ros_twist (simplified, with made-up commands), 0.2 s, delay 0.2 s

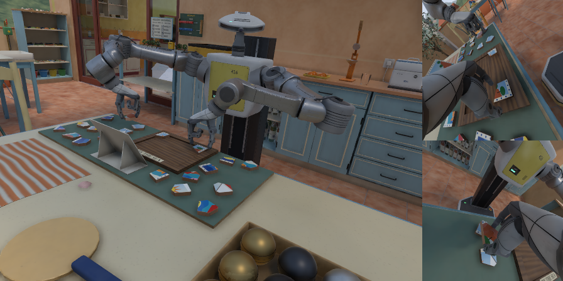R 526 -234 79, -2 0 -100, -88 47 2, 28, tips 13 19 134, 16 78 135, 7 48 68, -11 47 60. L 510 149 62, -1 4 -100, -18 98 4, 39, tips 12 -13 134, 17 -89 136, 7 -47 80, -11 -43 71. Base. Camera 1250 690 444, -77 -52 -37, -58 81 8

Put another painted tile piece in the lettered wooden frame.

right_twist: {linear: {x: 0.008, y: 0.205, z: 0.000}, angular: {x: 0.00, y: 0.01, z: -1.07}}
right_gripper: {position: 0.012}
right_thumb: {thumb_x: 0.000, thumb_y: 0.000, thumb_z: 0.000}
right_index: {index_x: 0.000, index_y: 0.000, index_z: 0.000}
right_middle: {middle_x: 0.000, middle_y: 0.000, middle_z: 0.000}
right_ring: {ring_x: 0.000, ring_y: 0.000, ring_z: 0.000}
left_twist: {linear: {x: 0.034, y: 0.042, z: 0.001}, angular: {x: -0.02, y: -0.01, z: 0.41}}
left_gripper: {position: 0.039}
left_thumb: {thumb_x: 0.000, thumb_y: 0.000, thumb_z: 0.000}
left_index: {index_x: 0.000, index_y: 0.000, index_z: 0.000}
left_middle: {middle_x: 0.000, middle_y: 0.000, middle_z: 0.000}
left_ring: {ring_x: 0.000, ring_y: 0.000, ring_z: 0.000}
cmd_vel: {linear: {x: 0.000, y: 0.000}, angular: {z: 0.00}}
